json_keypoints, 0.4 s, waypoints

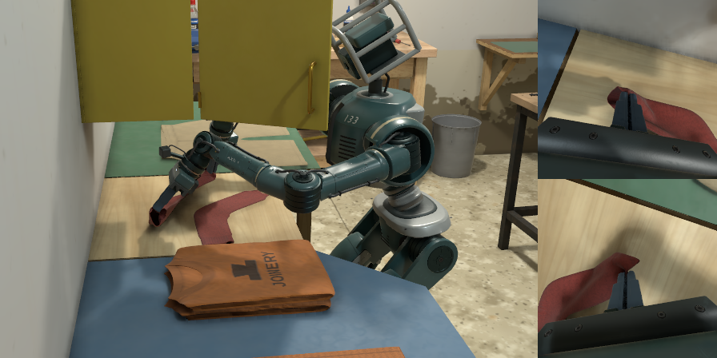R 459 -186 891, 15 -30 -94, -91 -42 -1, 3. L 651 62 893, 64 -7 -77, -13 -99 -1, 2. Base. Camera 850 1780 1622, -26 -90 -36, -96 27 1
{"right": {"points": [440.6, -149.9, 1003.9, 468.8, -181.5, 891.1, 448.4, -191.0, 890.9]}, "left": {"points": [575.1, 70.7, 985.3, 649.9, 51.3, 892.9, 652.7, 73.2, 893.2]}, "base": [0.0, 0.0, 0.000]}

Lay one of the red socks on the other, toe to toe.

{"right": {"points": [336.5, -83.8, 1004.4, 365.6, -114.1, 891.5, 346.9, -124.5, 891.5]}, "left": {"points": [451.6, 147.0, 988.4, 527.6, 134.8, 895.8, 528.5, 154.8, 896.1]}, "base": [-0.2, 0.0, 0.000]}
